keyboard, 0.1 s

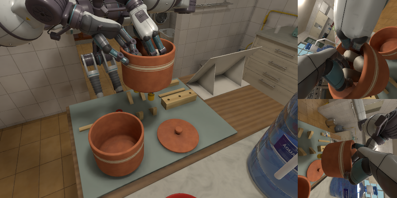R -68 248 504, 61 69 -39, 58 -6 81, 2, tips 23 49 152, 30 72 153, 6 72 157. L 22 278 607, 32 93 17, -47 0 88, 39, tips 22 -29 153, 32 -87 154, 6 -91 155. Base. Camera 656, 1 64 77, 100 -2 0

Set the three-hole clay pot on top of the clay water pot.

R> x2 L> x15 B 1 1 -0.3
